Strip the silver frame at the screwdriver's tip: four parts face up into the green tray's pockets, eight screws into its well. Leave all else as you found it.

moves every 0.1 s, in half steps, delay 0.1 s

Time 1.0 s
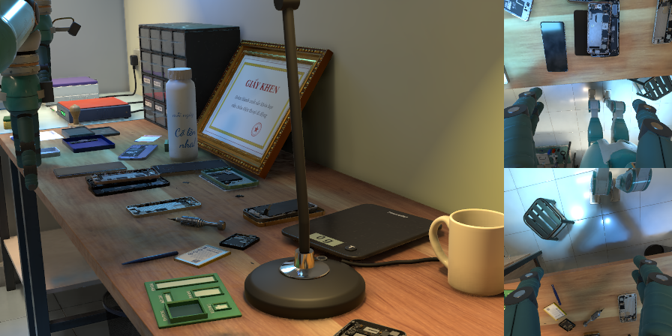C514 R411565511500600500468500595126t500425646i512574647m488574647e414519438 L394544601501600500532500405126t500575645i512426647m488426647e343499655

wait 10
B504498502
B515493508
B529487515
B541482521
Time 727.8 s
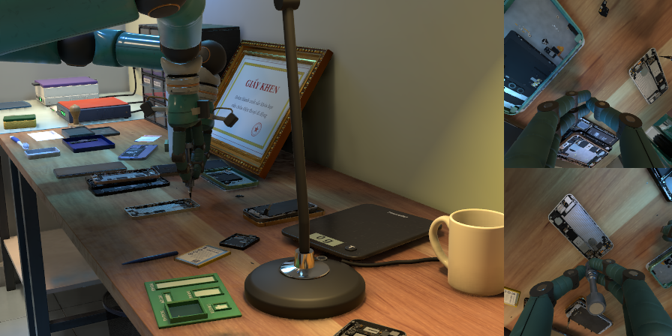C514 R467581557500600500523500597004t500490645i512509646m488512646e468496487 L466587595481595477467472410000t500506645i512496646m488497646e405526628

hold
hold
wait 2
R500500502500544500500
R498500502500588500500e495492507
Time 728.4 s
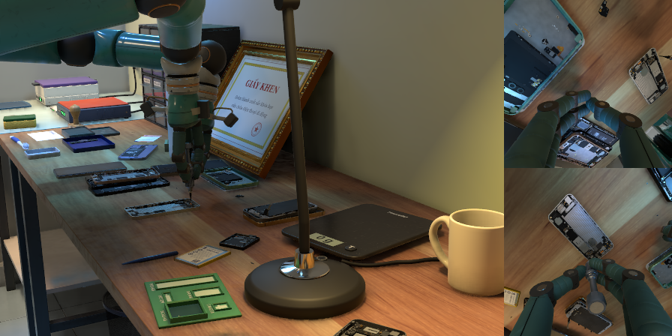C514 R467581557500600500535500594004t500490645i512509646m488512646e468496487 L466587595481595477467472410000t500506645i512496646m488497646e405526628

R499500504502604500500t500516492i500493497
R501498504502606500500t500518491i500491496m500481491e495486509
R502500502500606500500t500520490i500490496m500479490
R502498502500606500500t500521489i500489495m500478489
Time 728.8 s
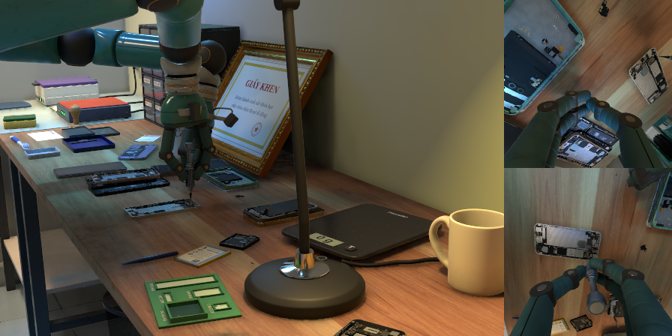C514 R467581558500600500590500543004t500490645i512509646m488512645e467493489 L466587595481595477467472410000t500506645i512496646m488497646e405526628

R503500504502606500500e495484505
R503498504502606500500
R502500502500606500500
R502498502500606500500
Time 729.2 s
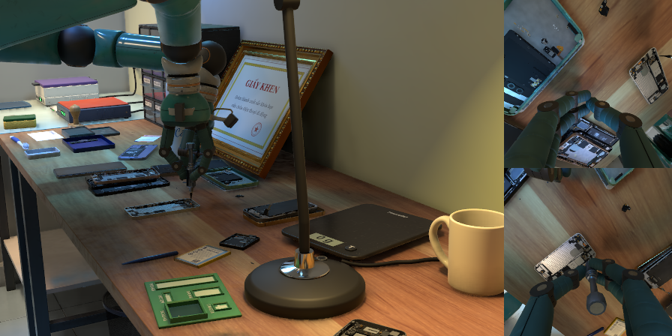C514 R467580558500600500594500467003t500490645i512509646m488512645e466491490 L466587595481595477466472410000t500506645i512496646m488497646e405526629

R502500500502606500500e495486507
R504500499502600500500
R502504500500564500500
R500510498
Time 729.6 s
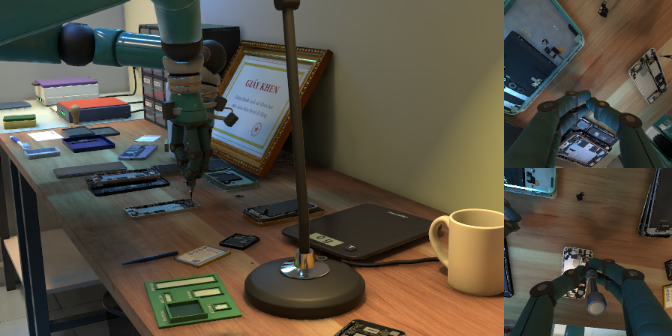C514 R468581558500600500556500417003t500490645i512509646m488512645e466489491 L466587595481595477467472410000t500506645i512496646m488497646e405526628

R500510500t500518491i500491497m500480491
R500510500t500514493i500495498m500483492
R500508500
hold
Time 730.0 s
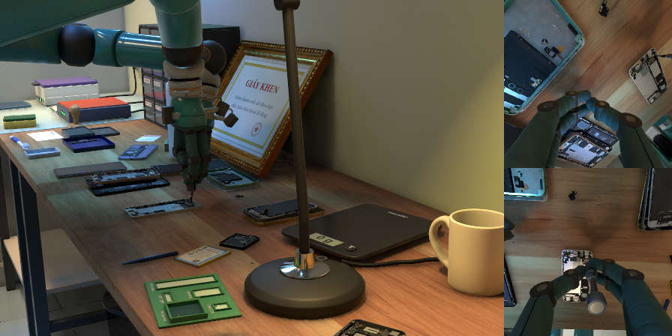C514 R468583558500600499553499415004t500490645i512509646m488513646e466490492 L466587595481595477466472410000t500506645i512496646m488497646e405526628

R500502500
R500504500
hold
Rt500517492i500492497m500482492
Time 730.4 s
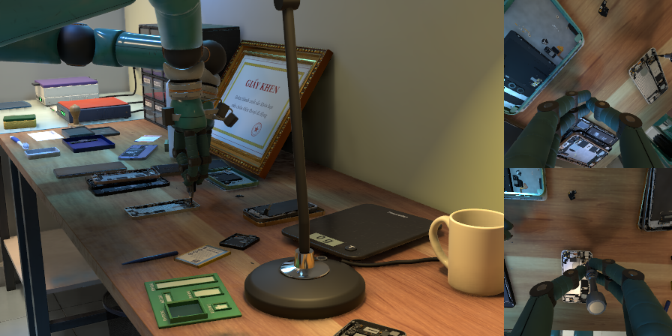C514 R468583558500600500553499415004t500490645i512509646m488512645e466490492 L466587595481595477466472410000t500506645i512496646m488497646e405526628

Rt500519490i500491496m500480490
Rt500521489i500489495m500478489
hold
hold
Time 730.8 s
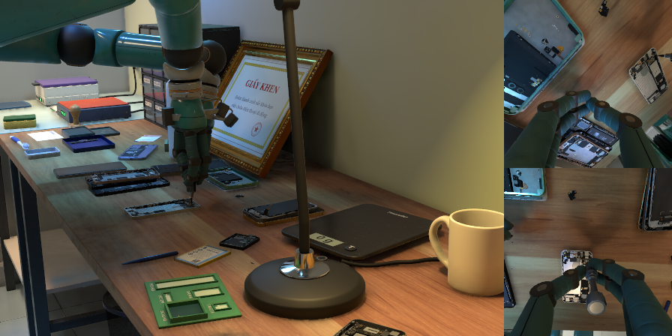C514 R468583558500600500553499415003t500490645i512509646m488512645e466490492 L466587595481595477467472410000t500506645i512496646m488497646e405526628

hold
hold
hold
hold
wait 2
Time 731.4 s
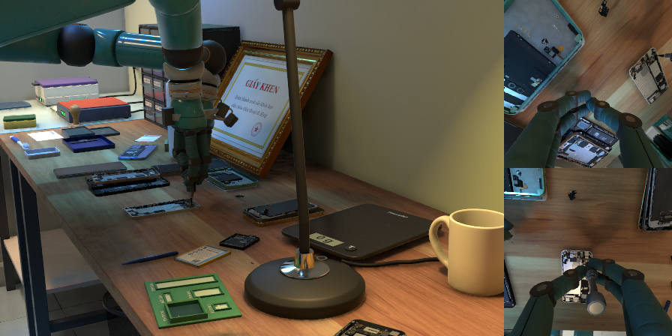C514 R468583558500600500553499415003t500490645i512509646m488512645e466490492 L466587595481595477466472410000t500506645i512496646m488497646e405526628

hold
R500500500
R500496500
Rt500519491i500491497m500480491
